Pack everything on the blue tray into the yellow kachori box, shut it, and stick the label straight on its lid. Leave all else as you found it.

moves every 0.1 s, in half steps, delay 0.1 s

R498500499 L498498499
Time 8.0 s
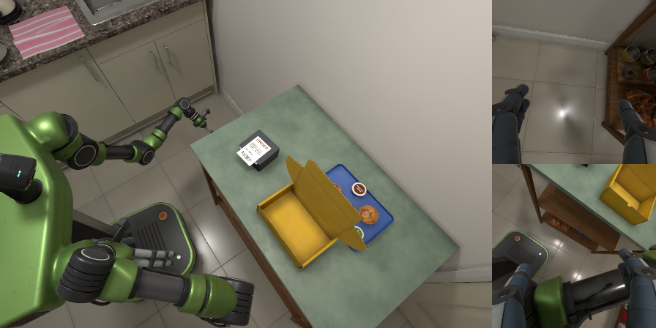C565 R437684273540589520588468465126t500425646i512574647m488574647e493684242 L448835470538590520558494419126t500575645i512426647m488426647e374782398

R498498499 L500496500
R498492499e501496506 L500492500e502492501
R497484497e502488504 L500484500e502484501
R497476497e502480504 L498476499e502476501
R497470497e502472504 L498468499e500468500
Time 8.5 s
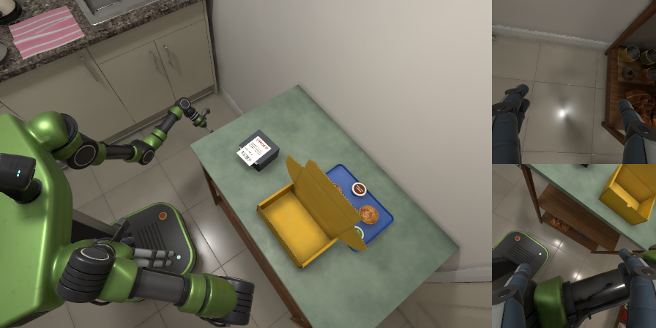C565 R437683273540589520588468465126t500425646i512574647m488574647e493683242 L448834470538590520558494419126t500575645i512426647m488426647e374781398

R498462499e502466507 L498460499e502460501
R498454499e502458507 L498452499e502452501
R498446499e502450507 L500444500e502448501
R497438497e501442506 L500438500e502446501
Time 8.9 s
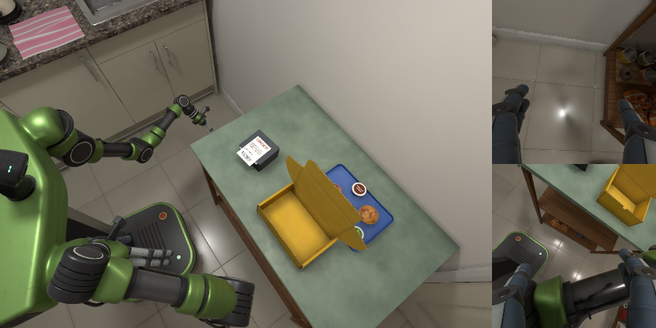C565 R437678273540589520588468465126t500425646i512574647m488574647e493677242 L448829470538590520558494419126t500575645i512426647m488426647e374775397

R497436497e501440506 L500436500e502446501
R498438499e501442506 L498438499e502446501
R498440499e501446506 L498440499e500446500
R498444499e501448506 L498444499e500446500
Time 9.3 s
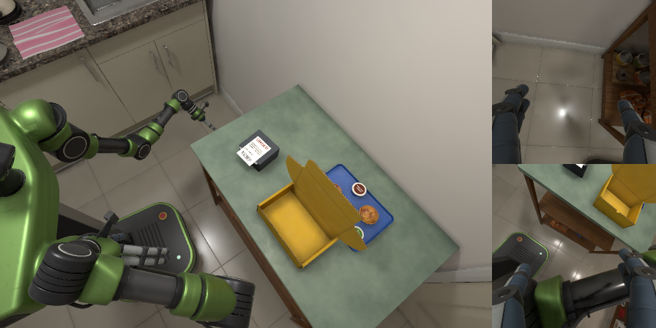C565 R437667273540589520588468465126t500425646i512574647m488574647e493667242 L448818470538590520558494419126t500575645i512426647m488426647e374766398

R497446497e501448506 L498444499e502446501
R497448497e502452507 L498448499e502446501
R496448499e502450507 L498446499e502446501
R497446500e502450507 L497444500e502446501
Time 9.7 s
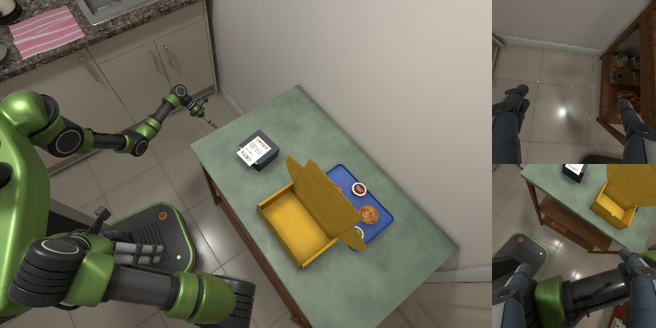C565 R437657273540589520588468465126t500425646i512574647m488574647e493658242 L448809470538590520558494419126t500575645i512426647m488426647e374757397

R498446499e502450507 L499446502e502446501
R498448499e501452506 L500448500e502446501
R498450499e502452504 L500448500e502446501
R497446497e501450506 L498444499e502446501
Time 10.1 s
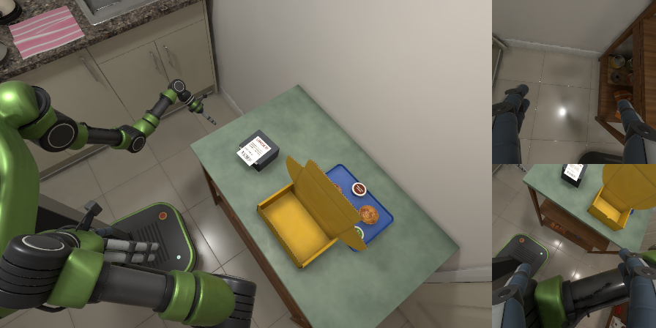C565 R437649273540589520588468465126t500425646i512574647m488574647e493649242 L448800470538590520558494419126t500575645i512426647m488426647e374748398

R497446497e501450506 L498444499e502446501
R497446497e501450506 L498446499e502446501
R498448499e502452507 L498448499e502446501
R498448499e502452507 L498448499e502446501
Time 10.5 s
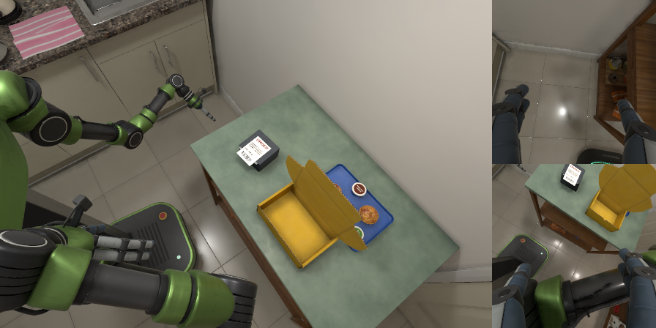C565 R436640273540589520588468465126t500425646i512574647m488574647e493640242 L448791470538590520558494419126t500575645i512426647m488426647e374739397

R498448499e502452507 L498446499e502446501
R497444497e501448506 L498444499e502446501
R497444497e501448506 L498444499e502446501
R497444497e501448506 L500444500e502446501
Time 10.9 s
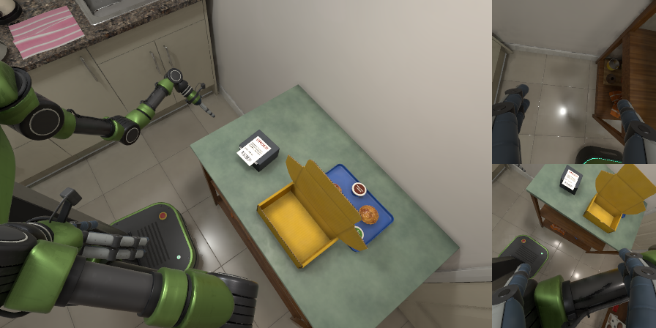C565 R437631273540589520588468465126t500425646i512574647m488574647e493631242 L448782470538590520558494419126t500575645i512426647m488426647e374730397

R498448499e502452507 L500446500e502446501
R498450499e502452507 L500448500e502446501
R498446499e502450507 L498446499e502446501
R497446497e502450507 L498446499e502446501
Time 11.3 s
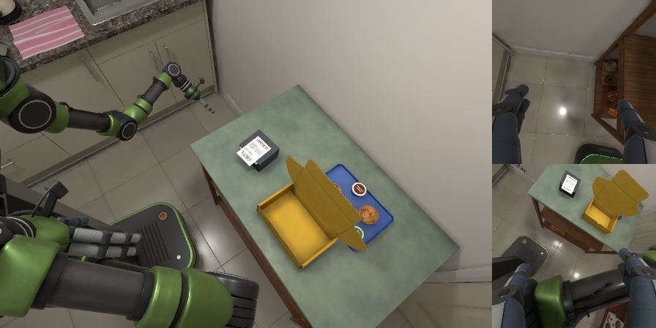C565 R437623273540589520588468465126t500425646i512574647m488574647e493622242 L448774470538590520558494419126t500575645i512426647m488426647e374722397

R497444497e502448507 L497444500e502446501
R496448499e502452507 L497446500e502446501
R496448499e502452507 L497446500e502446501
R497448497e502452507 L498446499e502446501
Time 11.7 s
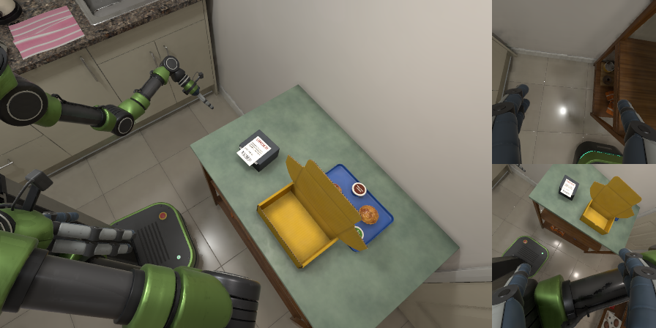C565 R437613273540589520588468465126t500425646i512574647m488574647e493613242 L448764470538590520558494419126t500575645i512426647m488426647e374713397

R498448499e502452507 L498446499e502446501
R498446499e502450507 L498446499e502446501
R497448497e502452507 L498448499e502446501
R497448497e502452507 L498448499e502446501
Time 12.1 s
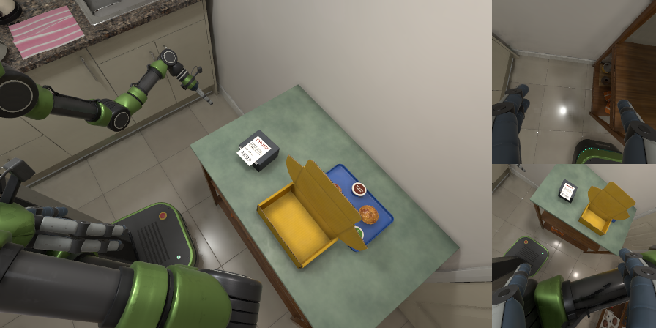C565 R437605273540589520588468465126t500425646i512574647m488574647e493605242 L448756470538590520558494419126t500575645i512426647m488426647e374704397

R497448497e502452507 L498446499e502446501
R497446497e502452507 L498446499e502446501
R497446497e502450507 L498446499e502446501
R497448497e502452507 L498446499e502446501
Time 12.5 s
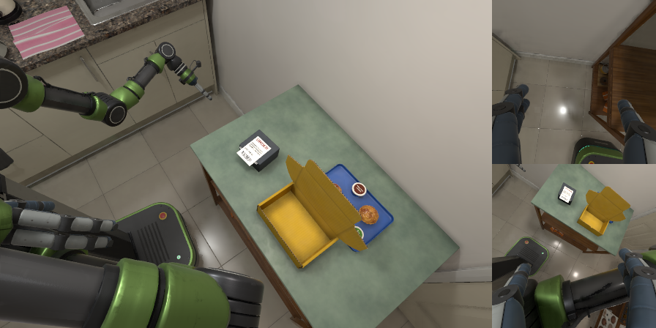C565 R437596273540589520588468465126t500425646i512574647m488574647e493596242 L448747470538590520558494419126t500575645i512426647m488426647e374695397

R498452499e502454507 L498450499e502446501
R498458499e504460508 L498456499e503444503
R498464499e504468508 L498464499e503452503
R497472497 L500472500e503464503
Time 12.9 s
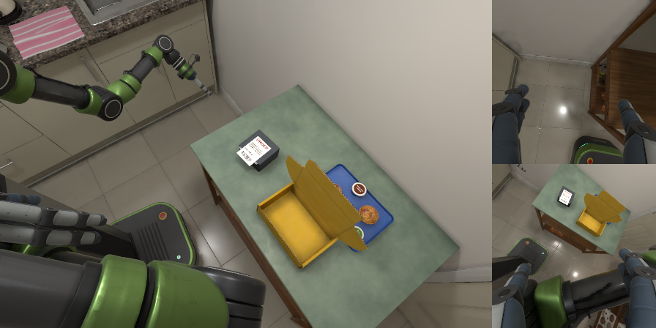C565 R437588273540589520588468465126t500425646i512574647m488574647e493587242 L448739470538590520558494419126t500575645i512426647m488426647e374686397

R497482497 L500480500e502480501
hold
hold
hold
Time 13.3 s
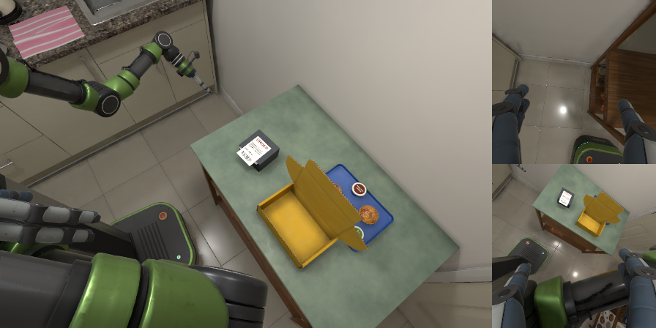C565 R437584273540589520588468465126t500425646i512574647m488574647e493584242 L448735470538590520558494419126t500575645i512426647m488426647e374682398

hold
R509494495499496517500t500505500i500495500m500495500 L499490489501500498500t500495500i500505500m500505500
R522490492496492537500t500512500i500488500m500488500 L498484478504498495500t500488500i500512500m500512500
R539492490492486558500 L501480467t500488500i500512500m500512500
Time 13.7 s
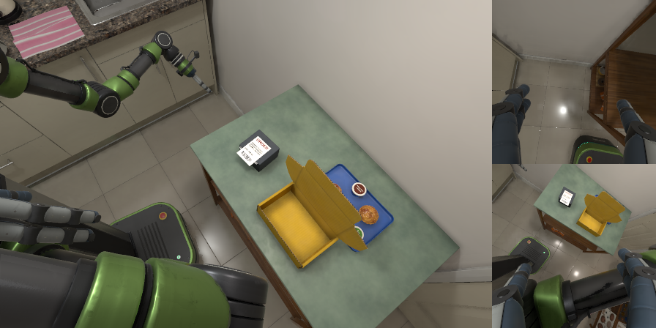C565 R437584272536591520590472466126t500428646i512571647m488571647e494585242 L448735469538590521558494419126t500572646i512429647m488429647e374682397

R552498490489482565500t500511499i500490499m500490499 L502478466505498494500t500489500i500511500m500511500
R562506493485478570500t500511499i500489499m500489499 L504476467503500493500t500489500i500511500m500511500
R564514497482476570500t500511500i500489500m500489500 L502476466503498493500t500489500i500511500m500511500
R564524503479474571500t500512500i500488500m500488500 L500474462503498493500t500489500i500511500m500511500
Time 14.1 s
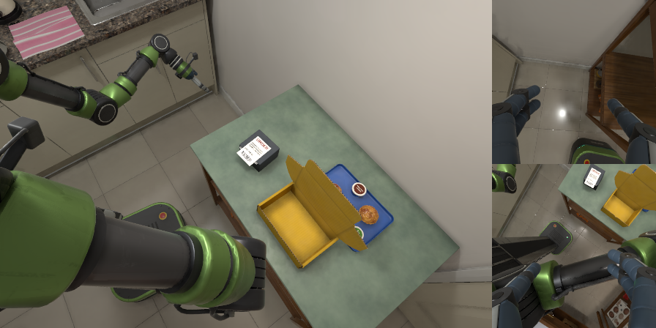C565 R445584271497599516597507476096t500443645i512556646m488556646e496606255 L449731464541588523558494419096t500557646i512444647m488444647e371685391

R561532508477472566500t500513500i500487500m500487500 L500474459505498494500t500489500i500511500m500511500
R560538512476470565500t500504500i500497500m500497500 L498474455505498494500t500489500i500511500m500511500
R556544514476468565500t500512499i500491500m500491500 L498472455505500494500t500489500i500511500m500511500
R554548515476466565500t500502500i500498500m500498500 L498472455503500493500t500489500i500512500m500512500
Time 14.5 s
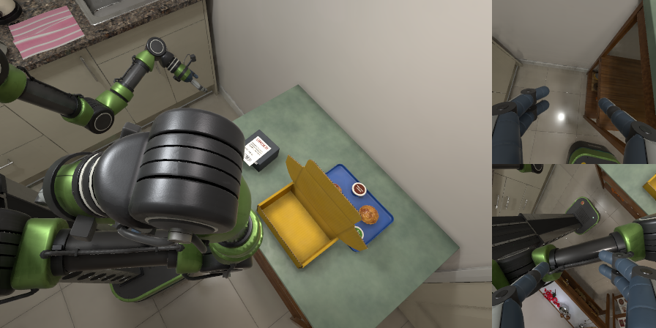C565 R455589272457590499590543489074t500454645i512545647m488545647e491629268 L449727457544586526559494420069t500544646i512457647m488457647e368688384

R549552516474464564500t500512499i500490499m500490499 L498472455503498493500t500499500i500501500m500501500
R544552515475464562500t500499500i500499500m500499500 L499472453505498494500t500492499i500506499m500506499
R540552514475464562500 L498472452505498494500t500496500i500504500m500504500
R538550513475464562500 L499474450505498494500t500495500i500505500m500505500
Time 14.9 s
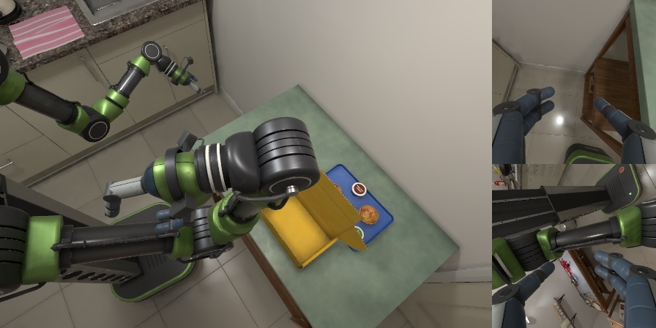C565 R463597274429566476569573497060t500462645i512539646m488539646e480649278 L449722449547584529560494420054t500536646i512465647m488465647e365690377

R537548512474464564500 L499476450505498494500t500494499i500504500m500504500
R537544509474462564500 L499476450504498495500t500485496i500511498m500511498
R536542506473462563500 L499478450504498495500t500499500i500501500m500501500
R537540504474462561500 L499478450504498495500t500504501
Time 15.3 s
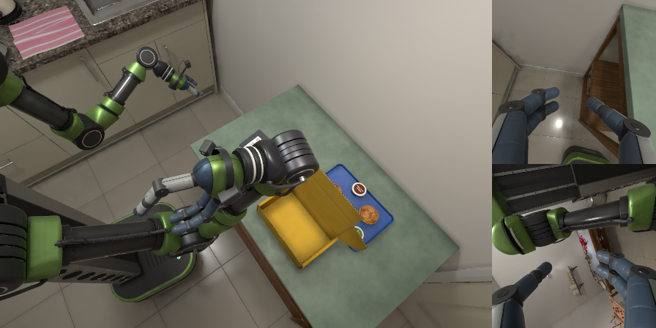C565 R469604276418531452538592495065t500458645i512540647m488540647e467664282 L449718441549581532561495421035t500525644i512473646m488473646e361692371

R540538501474462561500 L497478449504500495500
R542534498474462564500 L497480449505500497500
R547532496474462564500 L500482449505500497500
R552530496474462564500 L501484447505500497500
